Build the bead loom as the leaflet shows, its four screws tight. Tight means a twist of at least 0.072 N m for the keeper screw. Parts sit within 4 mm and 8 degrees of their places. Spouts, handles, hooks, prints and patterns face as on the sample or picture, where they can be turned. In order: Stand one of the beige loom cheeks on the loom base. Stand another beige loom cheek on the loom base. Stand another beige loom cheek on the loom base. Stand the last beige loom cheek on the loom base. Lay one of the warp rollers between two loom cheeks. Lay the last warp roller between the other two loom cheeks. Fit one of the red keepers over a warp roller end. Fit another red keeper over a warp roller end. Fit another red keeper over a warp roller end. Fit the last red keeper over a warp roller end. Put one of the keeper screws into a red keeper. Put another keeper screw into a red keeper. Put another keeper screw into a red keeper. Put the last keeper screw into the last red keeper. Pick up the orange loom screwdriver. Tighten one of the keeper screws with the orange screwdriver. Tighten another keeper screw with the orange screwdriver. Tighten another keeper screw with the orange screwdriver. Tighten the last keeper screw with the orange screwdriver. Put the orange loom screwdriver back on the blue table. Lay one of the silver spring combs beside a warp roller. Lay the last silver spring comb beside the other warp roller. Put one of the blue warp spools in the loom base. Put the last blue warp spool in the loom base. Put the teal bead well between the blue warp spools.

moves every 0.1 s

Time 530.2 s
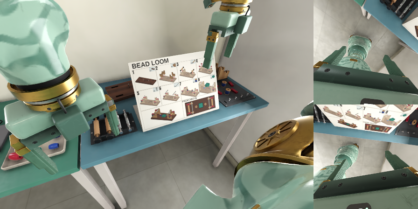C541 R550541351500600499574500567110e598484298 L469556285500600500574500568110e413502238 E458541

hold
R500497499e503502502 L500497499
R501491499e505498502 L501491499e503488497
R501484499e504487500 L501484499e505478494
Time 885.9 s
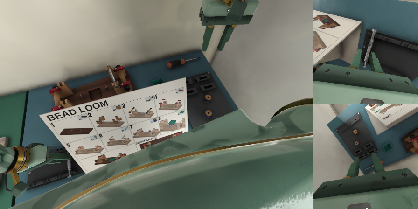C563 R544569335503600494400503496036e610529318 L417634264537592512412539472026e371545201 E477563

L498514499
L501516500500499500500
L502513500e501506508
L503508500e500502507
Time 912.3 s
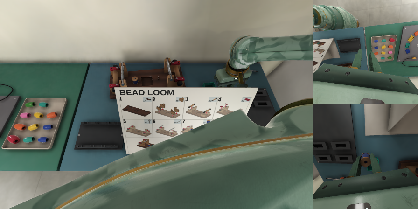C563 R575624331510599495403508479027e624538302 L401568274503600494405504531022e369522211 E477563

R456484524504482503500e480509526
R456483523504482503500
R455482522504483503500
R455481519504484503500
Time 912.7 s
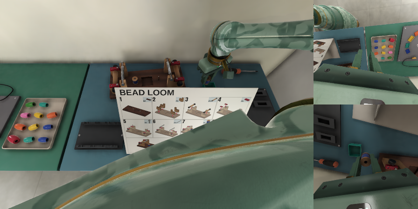C563 R554617343506600502412506452027e614541312 L401568274503600494405504531022e369522211 E477563

R455480518504485503500
R454480517504486503500
R453481516504487503500
R453481514503488503500
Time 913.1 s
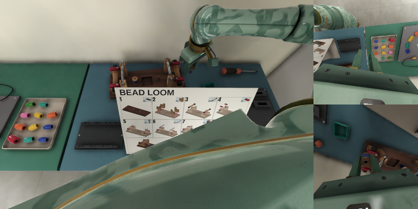C563 R535609350501600508424506435027e603543322 L401568274503600494405504531022e369522211 E477563

R453481513503491503500
R452482511503493504500
R450486510501497504500
R450492509499502504500
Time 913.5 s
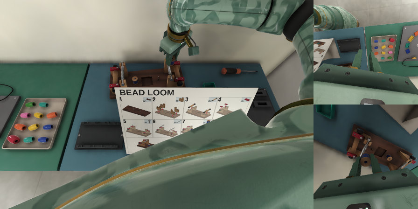C563 R517602354496599511431505428027e587544330 L401568274503600494405504531022e369522211 E477563

R456506509497512504500
R465521509495523503500
R483536508493531500500e472512504
R501545506492535498500
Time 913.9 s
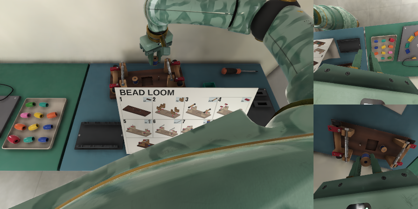C563 R500609358495600505413498450027e572547334 L401568274503600494405504531022e370522211 E477563

R513546505494533496500
R516542503496526496500
R511532501498515497500
R505522499
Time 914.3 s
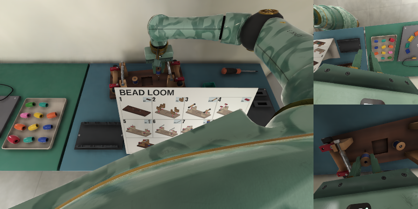C563 R504624360501600500401501483027e569554333 L401568274503600494405504531022e369522211 E477563

R501510499
hold
hold
R501500500
hold
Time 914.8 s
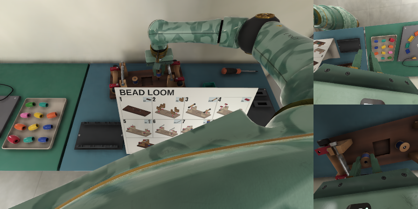C563 R505629360501600500401501485027e569555332 L401568274503600494405504531022e370522211 E477563

R501501500
R501503500
R501505500
R500505500
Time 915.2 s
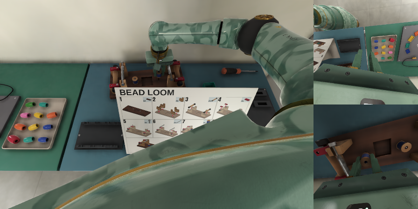C563 R505630360501600499401501485027e569556332 L401568274503600494405504531022e369522211 E477563

R500505500
R500505500
R500506499
R500506499
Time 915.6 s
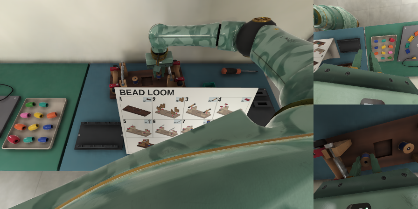C563 R505632360501600499401501485027e568557332 L401568274503600494405504531022e370522211 E477563

R500506500
R500505500
R500505500
R501505500
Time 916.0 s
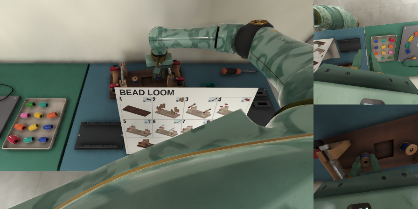C563 R505635360501600500401501485027e567558331 L401568274503600494405504531022e370522211 E477563

R501506500
R500506499
R500505500
R500505500
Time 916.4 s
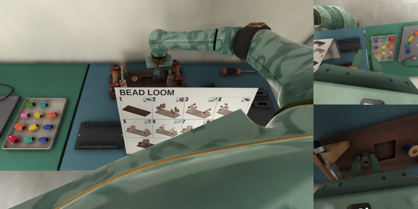C563 R505637360501600500401501485027e567560331 L401568274503600494405504531022e370522211 E477563

R500504500
R501503499
hold
hold
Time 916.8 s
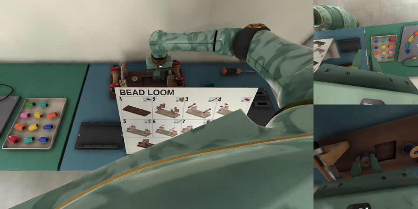C563 R505638360501600500401501485027e567560331 L401568274503600494405504531022e370522211 E477563

R500501500500500500511
hold
hold
hold
R500498500
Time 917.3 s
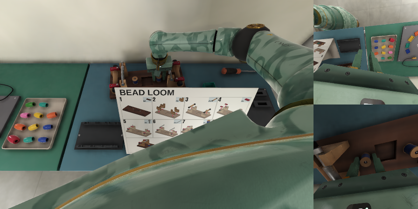C563 R505639360501600500401501485038e567561330 L401568274503600494405504531022e370522211 E477563

R500491500
R501480500500501500500
R502463499500505500500
R502448497500510500500
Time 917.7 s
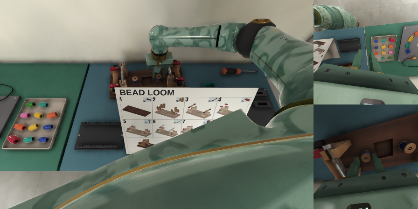C563 R505633360501600500401501487038e569557332 L401568274503600494405504531022e370522211 E477563

R507438492500519500500
R515436486499528500500e526459505
R529450479499534500500
R543471473499536500500
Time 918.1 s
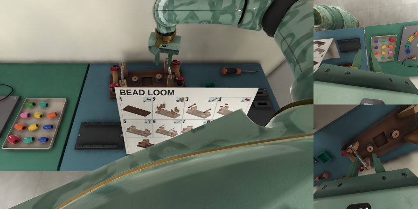C563 R512607355500600501403500524038e580542333 L401568274503600494405505531022e370522211 E477563

R555496473499539500500
R563514478499543500500
R566526486498544499500
R566531493498543499500
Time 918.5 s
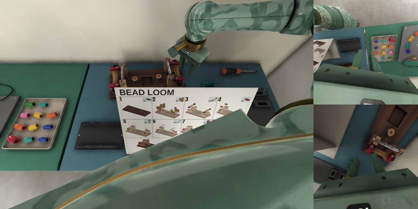C563 R532609347500600500427500568038e603539323 L401568274503600494405504531022e369522211 E477563

R564535499499540499500
R562537502500536499500
R555536504500528500500
R546534504500519500500
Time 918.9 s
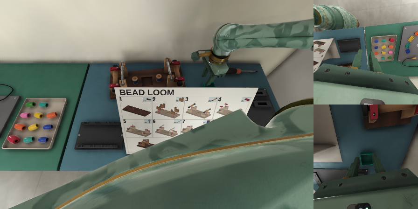C563 R561625347500600499478501598038e616540311 L401568274503600495405504531022e369522211 E477563

R531528503500510500500
R517521502
R507511501
R502504500
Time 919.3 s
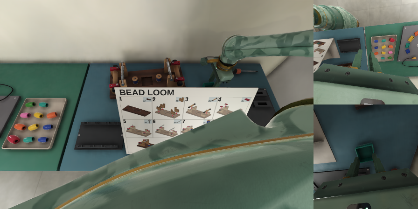C563 R570635348500600499487501599038e618542309 L401568273503600494405504531022e369522211 E477563

hold
hold
R499499500500500500534
hold
hold
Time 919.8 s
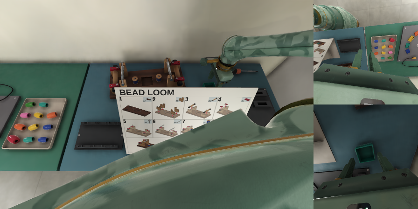C563 R570635348500600499487501599072e617542309 L401568274503600494405504531022e369522211 E477563

hold
R500502500
R499508500
R498513499501499499500
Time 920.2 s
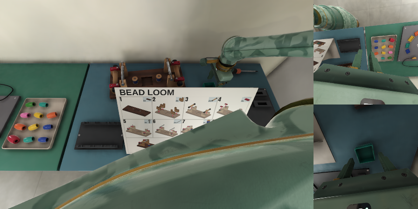C563 R570636348500600499487501599072e617543309 L401568274503600494405504531022e369522211 E477563

R498516499
R499515500
R500510500
R500505499
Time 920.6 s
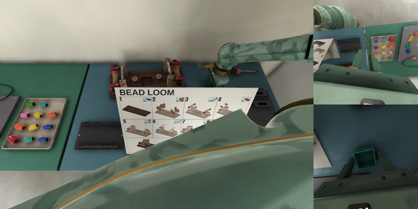C563 R569642348501600500486500599072e615545311 L401568274503600494405504531022e369522211 E477563

hold
R500500500
hold
hold
R500500500500500500460
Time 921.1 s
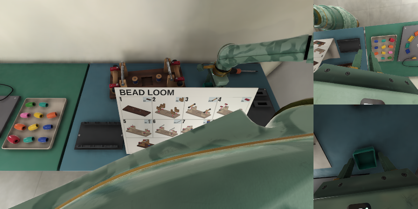C563 R569642348501600500486500599068e615546311 L401568274503600494405504531022e369522211 E477563

R500500500500500500460
R500500499500500500490
R500500499500500500490
R500495500500500500490
R499484500
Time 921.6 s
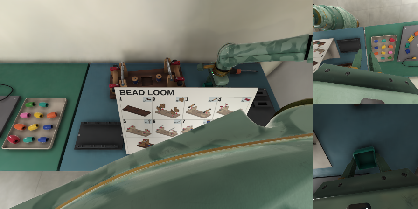C563 R569642348501600500486500599055e615545311 L401568274503600494405504531022e369522211 E477563

R493469501
R481454502e502484502
R468447504
R454449506
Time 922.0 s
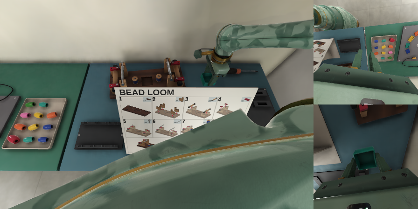C563 R560622349501600500486500599055e616540312 L401568274503600494405504531022e369522211 E477563

R444457507
R436466508
R433475509
R430484509
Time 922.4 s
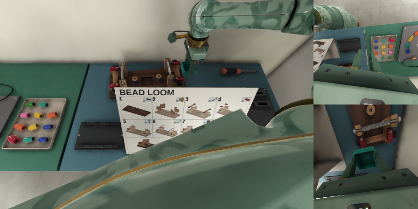C563 R533609353502600500486500599055e601539324 L401568273503600494405504531022e369522211 E477563

R429494509
R430505508e437505525
R433517508500500501500e436510518
R438530508
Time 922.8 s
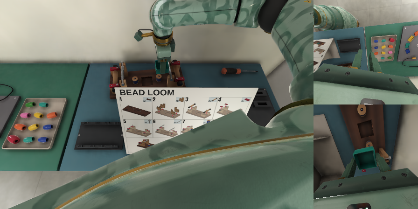C563 R505613356502600499486501599055e575541335 L401568274503600494405504531022e370522211 E477563

R447541506
R462547504
R478544503
R491534502
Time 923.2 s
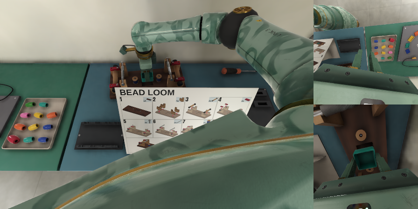C563 R490630358502600500486501599055e555552334 L401568273503600494405504531022e370522211 E477563

R498521501
R501510500
hold
hold
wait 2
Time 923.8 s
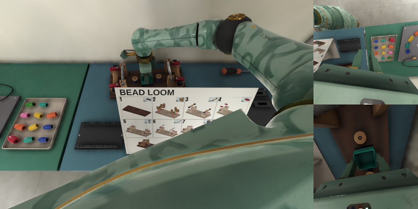C563 R490634358501600500486500599055e553556333 L401568274503600494405504531022e370522211 E477563

hold
R501499500
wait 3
R501502500
R501504500500499499500
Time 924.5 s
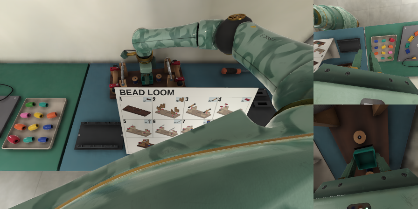C563 R490635358501600500486500599055e553556333 L401568274503600494405504531022e370522211 E477563

R501505499
R500505499
R500506499
R500506500
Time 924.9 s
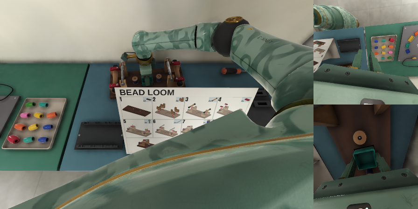C563 R490637358502600500485500599055e552557332 L401568274503600494405504531022e370522211 E477563

R501506500
R501506500
R501505500
hold
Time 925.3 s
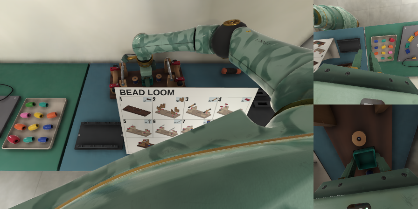C563 R490639358502600500485500599055e552559331 L401568274503600494405504531022e370522211 E477563

hold
R501500500500500499511
hold
hold
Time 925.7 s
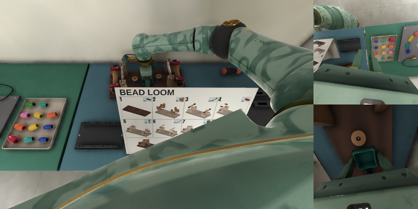C563 R490640358503600500485500599066e551559331 L401568274503600494405504531022e369522211 E477563

hold
R500499499
R500492499
R500482499
R499466500500500501500
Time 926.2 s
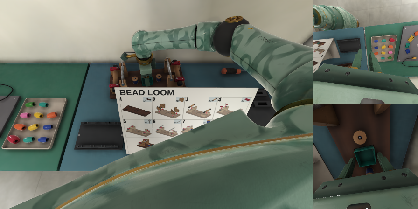C563 R490635358503600500485500599066e552557332 L401568273503600494405504531022e370522211 E477563

R500451500
R500443500
R500445500
R500456500
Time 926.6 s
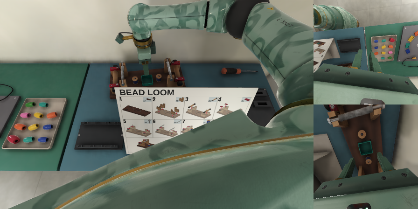C563 R490613358502600501485500599066e557546336 L401568274503600494405504531022e369522211 E477563

R500470499e501479504
R500484499
hold
hold
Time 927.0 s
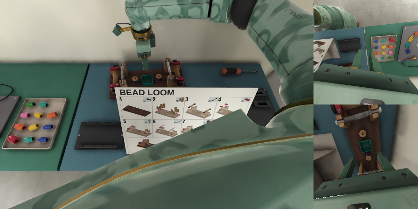C563 R490607358502600500485500599066e557540337 L401568274503600494405504531022e370522211 E477563

hold
hold
hold
hold
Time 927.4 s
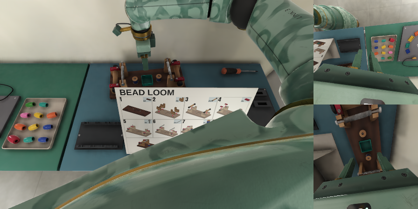C563 R490607358502600500485500599066e557540337 L401568274503600494405504531022e370522211 E477563

hold
hold
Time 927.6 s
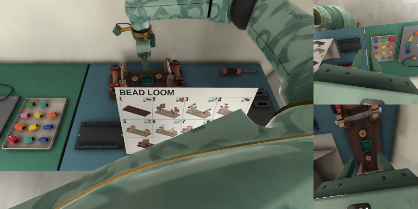C563 R490607358502600500485500599066e557540337 L401568274503600494405504531022e370522211 E477563

hold
hold
hold
R501499500
done
